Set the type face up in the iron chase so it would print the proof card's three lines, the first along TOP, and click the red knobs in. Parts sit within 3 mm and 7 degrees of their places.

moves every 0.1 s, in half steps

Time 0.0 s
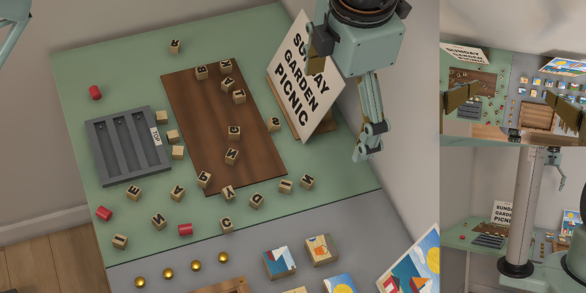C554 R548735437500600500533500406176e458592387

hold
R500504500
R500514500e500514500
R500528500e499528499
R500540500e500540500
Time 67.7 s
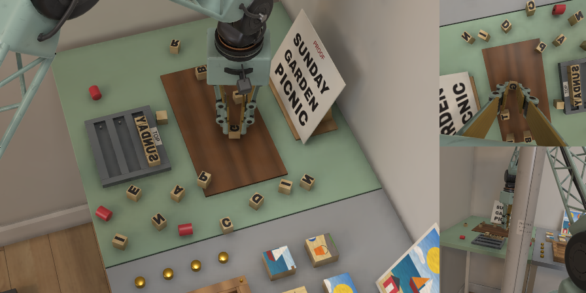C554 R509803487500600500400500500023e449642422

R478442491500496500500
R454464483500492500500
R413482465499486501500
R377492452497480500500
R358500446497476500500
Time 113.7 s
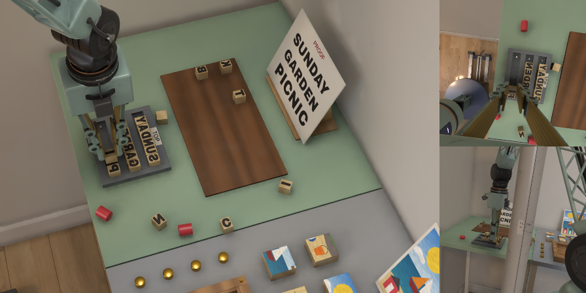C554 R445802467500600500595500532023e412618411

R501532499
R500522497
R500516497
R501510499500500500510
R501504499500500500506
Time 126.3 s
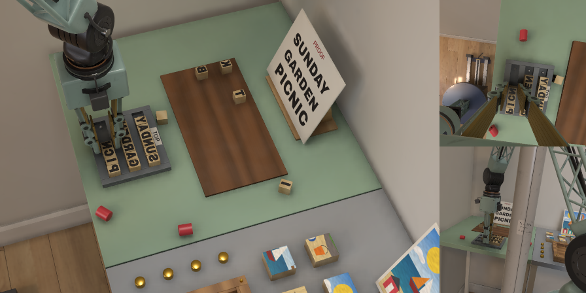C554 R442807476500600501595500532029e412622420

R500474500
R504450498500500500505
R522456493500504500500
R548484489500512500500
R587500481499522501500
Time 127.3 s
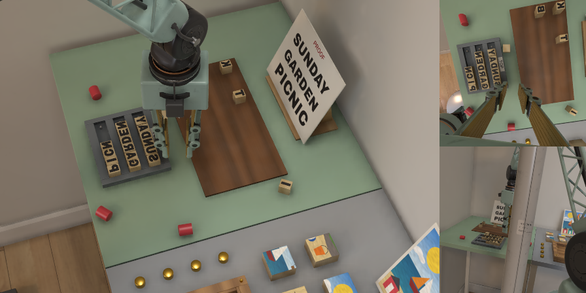C554 R483799467498600501600502499034e432624409

R637502467498526496500
R637502467498526496500
R637502467498526496500
R634502467500526494500
R630504469498524493500
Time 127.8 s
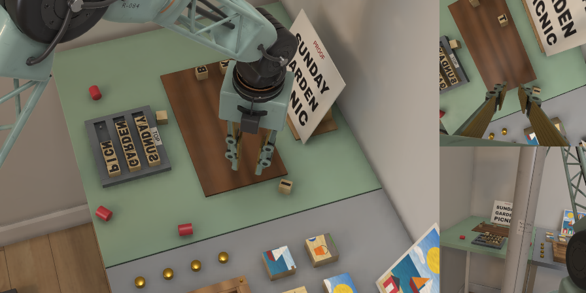C554 R519800458498600501597502476034e452633405

R617506471497520495500
R588510479498514496500
R555512487500510494500
R524506494
hold
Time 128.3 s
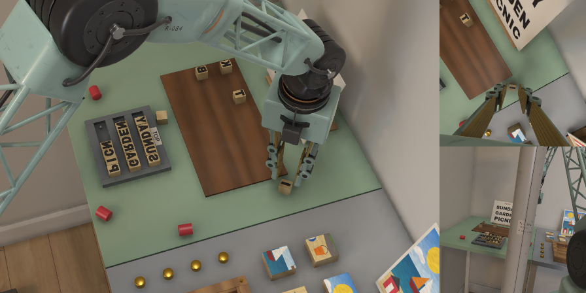C554 R535801454499600500594501466034e463640403

hold
hold
R500520503
R500536503
R499540501
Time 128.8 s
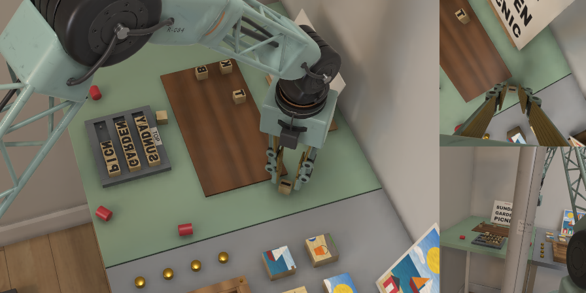C554 R535806454500600500594500466034e464641404

R499524499500500500478
R500510500
hold
hold
hold
hold
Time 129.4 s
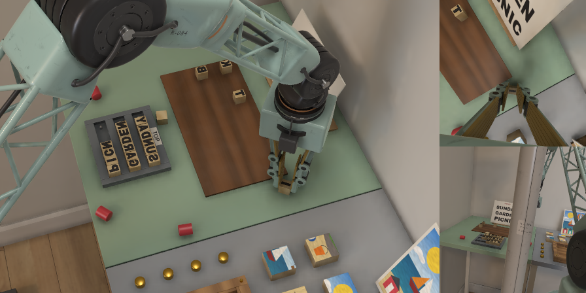C554 R535808454500600500594500466023e465643405

R500472500
R496446502
R479438505500496500500
R455454514500492500500
R415474526499486501500
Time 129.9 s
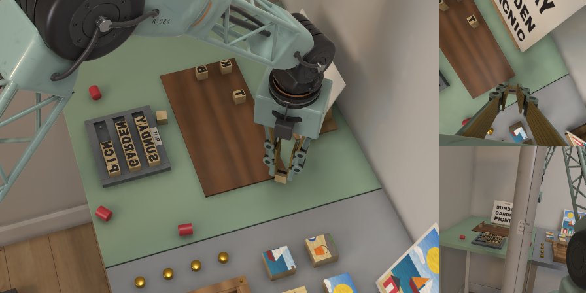C554 R531798455501600501595500469023e458636402

R380488535499480501500
R365500540499476501500
R361500542500474503500
R361500542499474504500
R361500542500474506500
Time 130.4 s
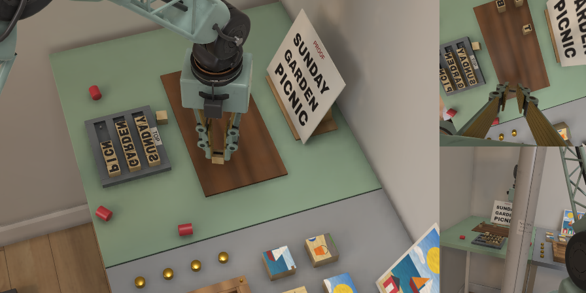C554 R497796465502600500599498490023e438626408

R362500540500472506500
R362500540500470506500
R361500542500470506500
R361500542500470506500
R369506539500470506500
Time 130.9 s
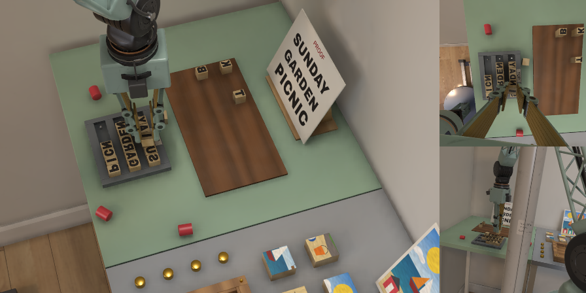C554 R460796476503600500599498516023e418620413

R382512536500472506500
R414516528500480506500
R446518516500488506500
R476514506
hold
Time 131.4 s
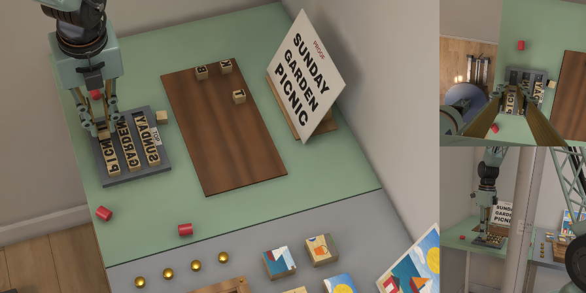C554 R440800482501600499595499532023e408621419

R501500501
R501500501501500501500
hold
hold
R500514500
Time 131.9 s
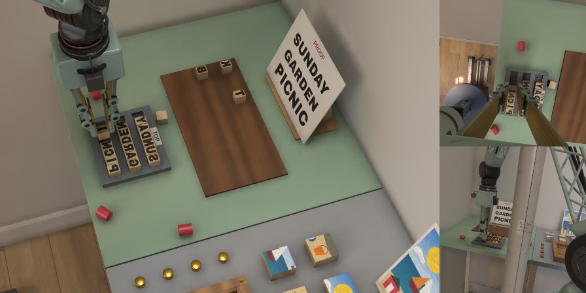C554 R440800482500600500595500532023e409621418

R501528499
R501532499
R501524499
R501516499
R500510497500500500510
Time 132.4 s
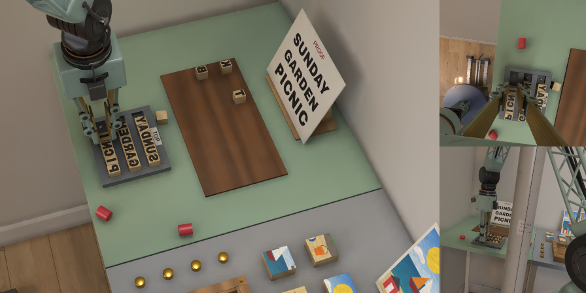C554 R440806482500600500595500532023e411624422

R500504497500500500506
hold
hold
hold
hold
R500474500
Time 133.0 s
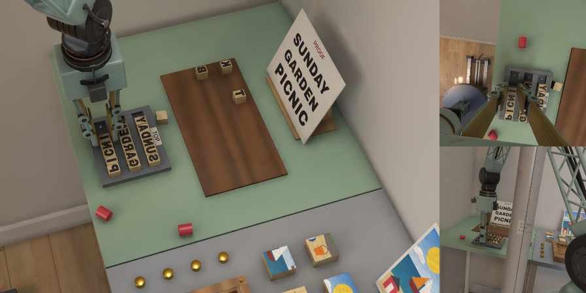C554 R440807481500600500595500532029e411624423

R501450501500498500505
R510456504500486500500
R522484512500472500500
R539500522499452501500
R552498525500436500500
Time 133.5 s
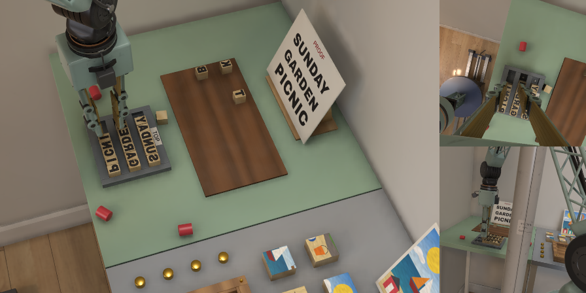C554 R444799483500600500586500550034e411622419

R560502529500428500500
R557500529501426499500
R560500529501424499500
R558500528501424499500
R560504529501424499500
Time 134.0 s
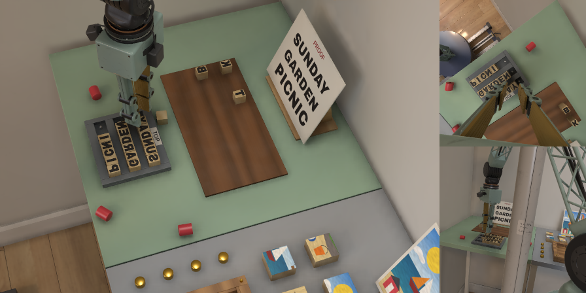C554 R460799491499600500535501594034e420627423

R558512528501426496500
R550514526503436497500
R534512517503454497500
R520508510501474499500
R507504504
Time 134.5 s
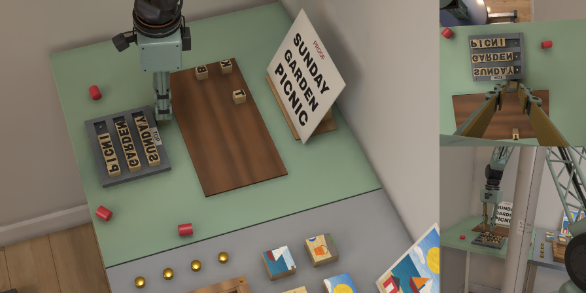C554 R471802497499600500486500599034e427633428

R501502501
hold
hold
R500520500501500499500
R500536500
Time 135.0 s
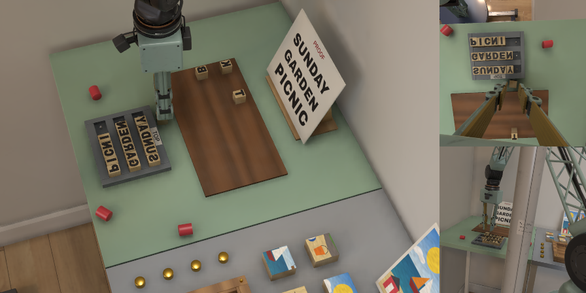C554 R471803497500600500485500599034e427634428

R499538501500498500500
R499522501500498500478
R500510500
hold
hold
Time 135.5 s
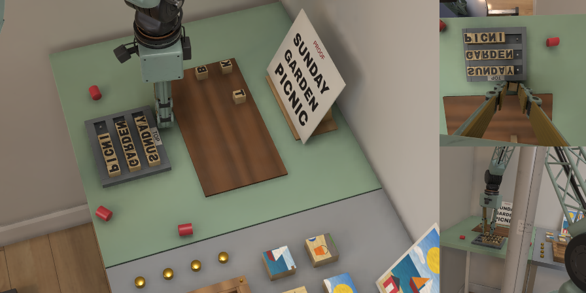C554 R471809497500600500484500599034e429637431

hold
hold
hold
hold
hold
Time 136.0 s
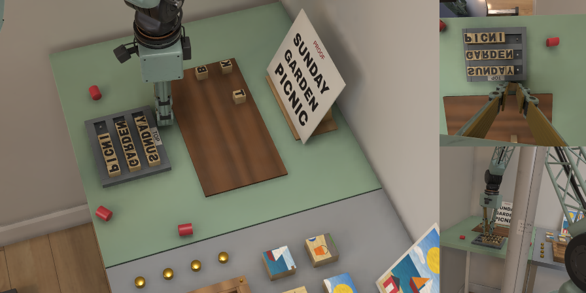C554 R471809497500600500484500599023e429636431

hold
R500472500
R501448501500502500500
R506448503500506500500
R517474505499514501500
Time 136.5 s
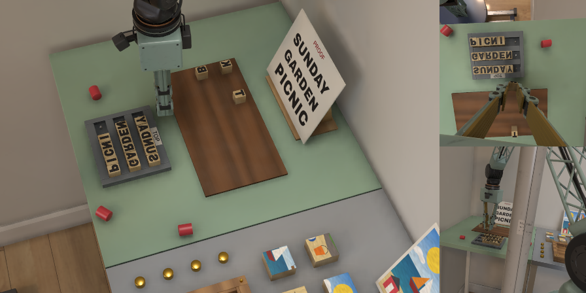C554 R472801497500600501487499599023e427633427

R542498510499534501500
R560510516500552500500
R552524517500544500500
R530524508501526499500
R511516502501510496500
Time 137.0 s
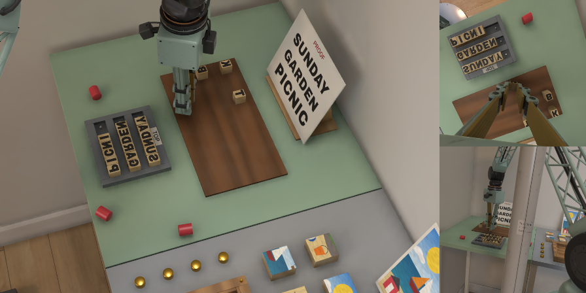C554 R483805500499600500520501598023e434639430

R503506500
hold
hold
R499508501
R499516501
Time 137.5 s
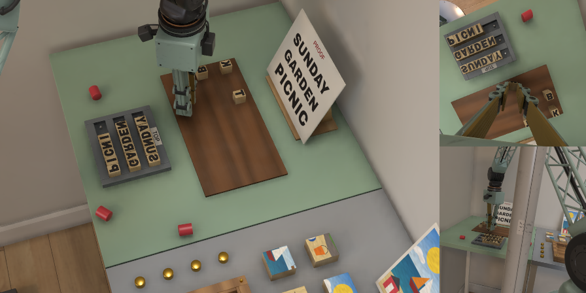C554 R483806501500600500520500598023e434639431

R500518500
R500510500500500500511
R500504500
hold
hold
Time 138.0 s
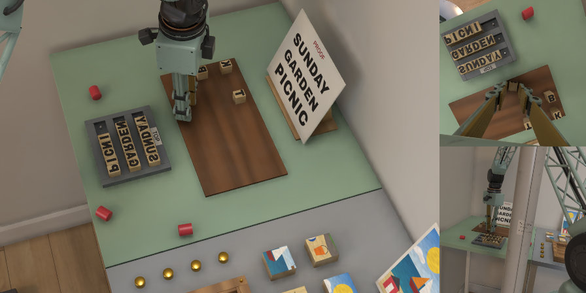C554 R483808501500600500520500598034e435640432

hold
hold
R500474500
R500450500500500500503
R497456500495500493500
R496486502489502488500
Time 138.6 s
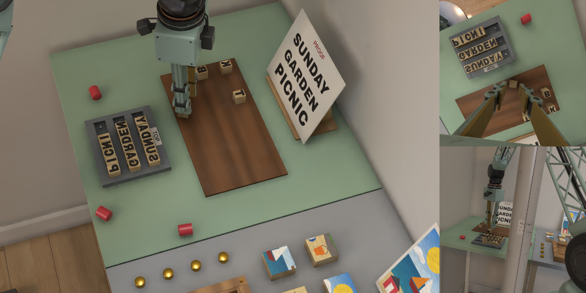C554 R483800500502600499520500598037e432637429

R490504505482504476500
R489502503477504463500
R483500507478502453500
R486502506482500449500
R486502504486498447500
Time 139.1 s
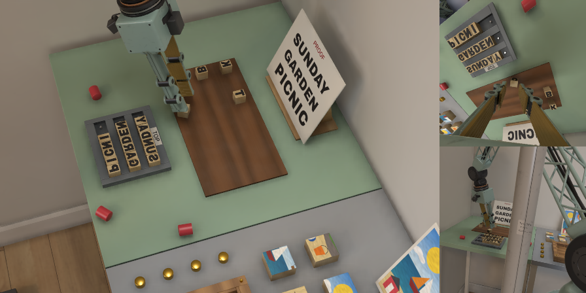C554 R480801501532593483524509597037e417639440

R486502504491496447500
R487502502497494449500
R489502501500492455500
R492502500502492467500
R494502500502494480500
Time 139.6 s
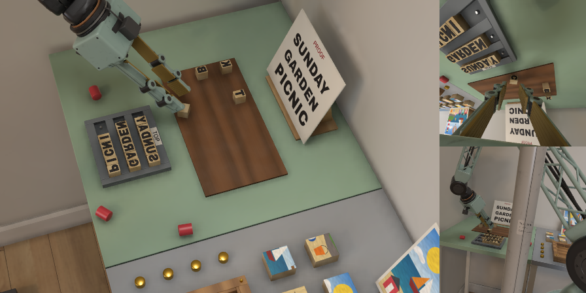C554 R477801502566573484521501598037e402643450

R499500499501496490500
R500502500
hold
hold
R500520500
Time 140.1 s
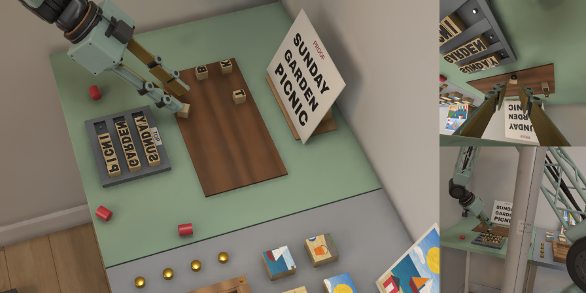C554 R477801502570571486520500598037e401643451

R500536500
R500538500
R499524499500500500475
hold
R500504500
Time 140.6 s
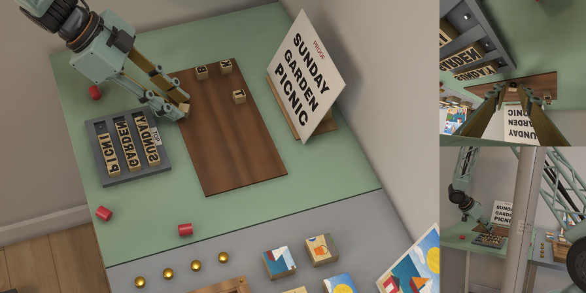C554 R477808502570570486520500598035e402648455

hold
hold
hold
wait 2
R500488500
R501476501
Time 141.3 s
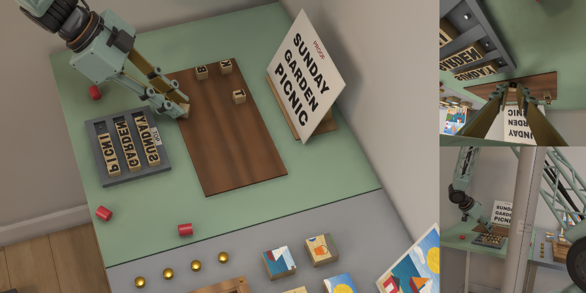C554 R477808502570570486520500598023e402647454

R501478501497506503500
R503490503493512507500
R507496504488520519500
R510494504488524532500
R511496502493524544500
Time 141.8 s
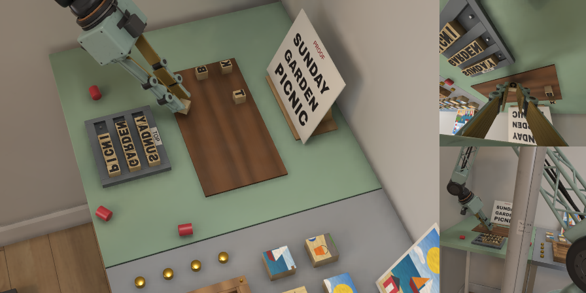C554 R478804503557577473531510594023e406648454

R513496501497522551500
R514496499503520556500
R516498501510518560500
R515500498516516563500
R517500496522514563500
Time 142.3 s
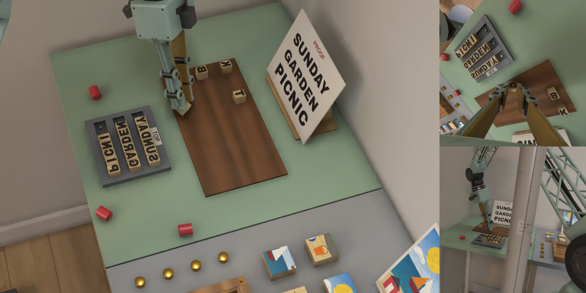C554 R481803503509595469538525589023e429651447

R517502493527512559500
R516502491532510558500
R514504491536510556500
R512506489541510556500
R512506489544512553500
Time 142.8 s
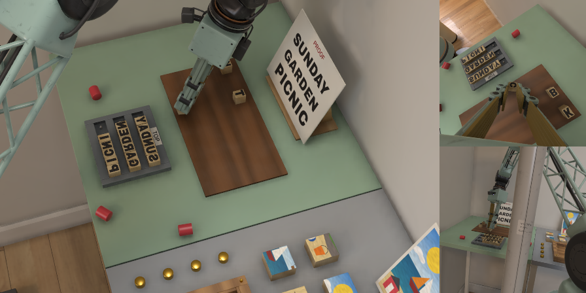C554 R484804501460592496533518593023e455656434

R513508488547514550500
R511510488542514543500
R508506491533512529500
R503504494519510517500
hold
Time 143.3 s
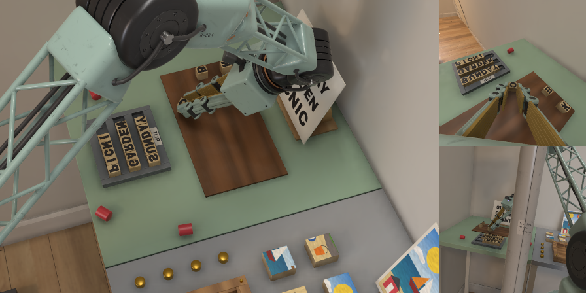C554 R486805499436572528540500592023e474663422

R501502499501500501500
hold
hold
R499510499
R499516499
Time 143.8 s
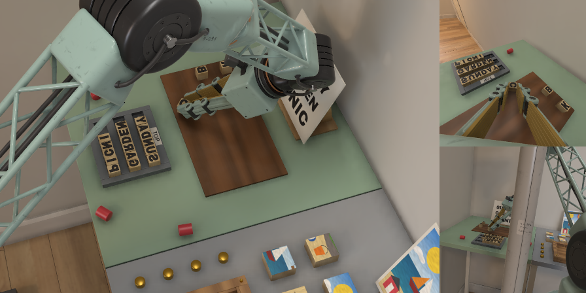C554 R486806499435571528540500592023e474664422

R500516500
R500510500500500500514
hold
hold
hold
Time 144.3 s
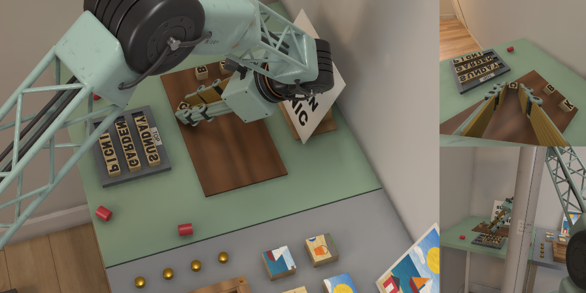C554 R486808499435571528540500592037e475666422

hold
hold
R500474500
R500450500500500500497
R500456500494498492500
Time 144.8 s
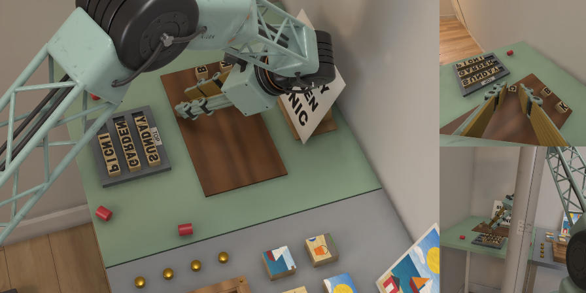C554 R486802498436571528540500592037e474662421

R497484503486496482500
R492496506477494466500
R490496505468496452500
R490492505467498444500
R492496506473500441500
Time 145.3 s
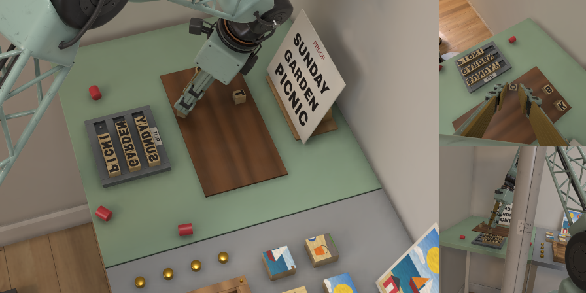C554 R485800500464593508539507592034e455649425

R492496503480500442500
R492496503486498444500
R493498502492498458500
R493498502497498473500
R499500501498500487500
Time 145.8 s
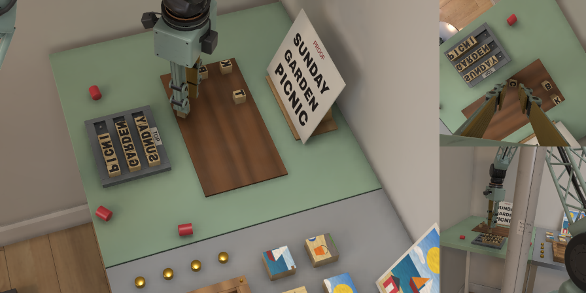C554 R483800500499600501540500592034e434637428

hold
hold
hold
R499520499
R499538499
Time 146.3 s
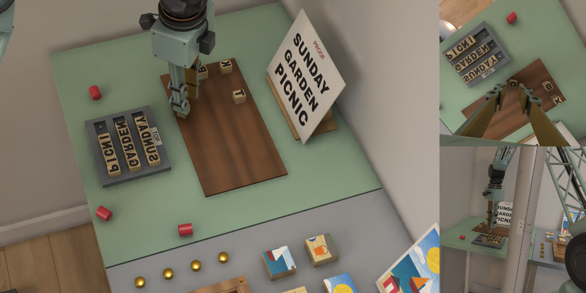C554 R483802500500600500540500592034e433637429

R500538500
R500522500500500500478
R500508500
R500504500
hold
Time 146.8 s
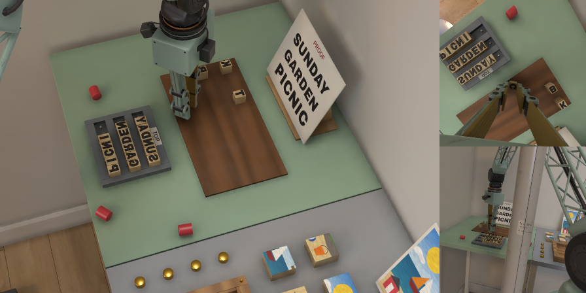C554 R483807500500600500540500592023e435640431

hold
hold
R500474500
R500450500500502500500
R494452497500514500500
R490476496500530500500
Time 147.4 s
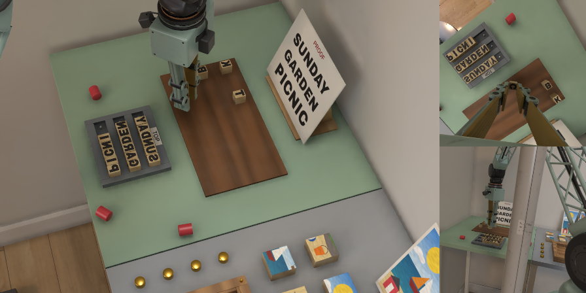C554 R483799500500600501544500590023e432636428

R480488495499550501500
R473482492499568501500
R470488492499576501500
R468494490499576501500
R470500492499576501500
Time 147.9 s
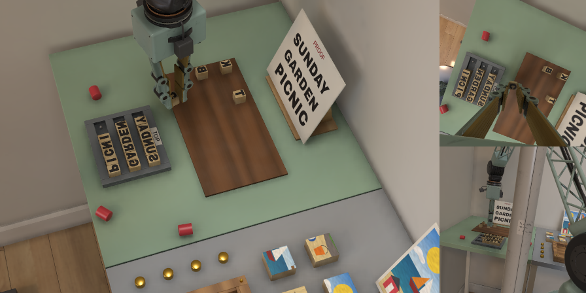C554 R476796498500600500587500550023e428632425

R470500492500578500500
R468500490499578501500
R468500490499578501500
R470500492499578501500
R470500492499578501500
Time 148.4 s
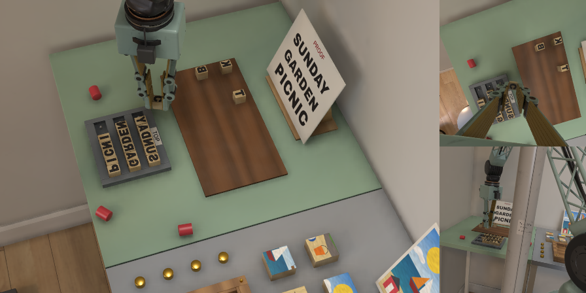C554 R468796496500600500599500487023e423629424

R470500492499578501500
R468500490500578500500
R468500490500576500500
R470498492499576501500
R471500490499576501500
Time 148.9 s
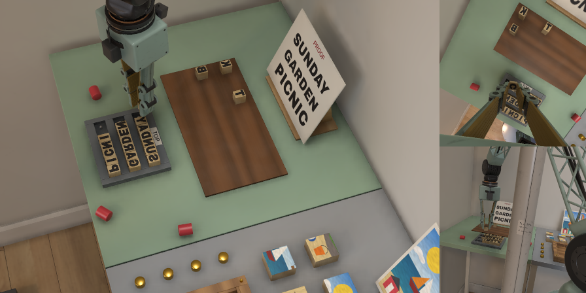C554 R459796493500600500560500420023e418626423

R470500492499578501500
R468500490500578500500
R468500490499576501500
R470500492500576503500
R470500492500578503500
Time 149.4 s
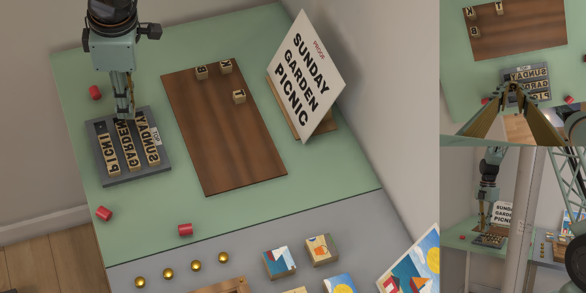C554 R451796491500600500493500400023e414624421

R470502492500578500500
R470500492500576500500
R468504490499576501500
R470508489499576501500
R470512492500576500500
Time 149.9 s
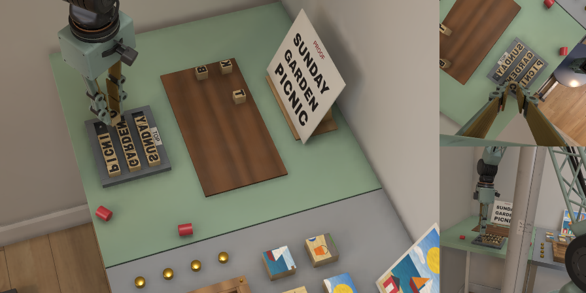C554 R443797488500600500430500429023e410622421

R470512492500574500500
R477510493500558500500
R487508496500540500500
R494506497500520503500
hold
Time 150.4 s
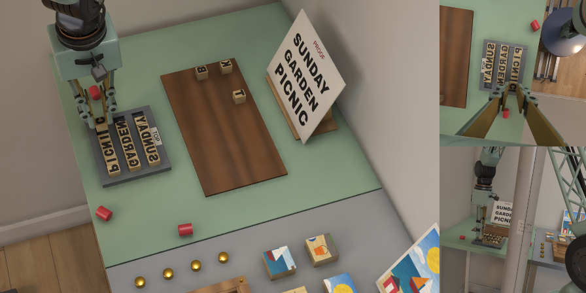C554 R438800487500600500405500468023e408622421

R500500500500500500500
hold
hold
R500514497
R500528497
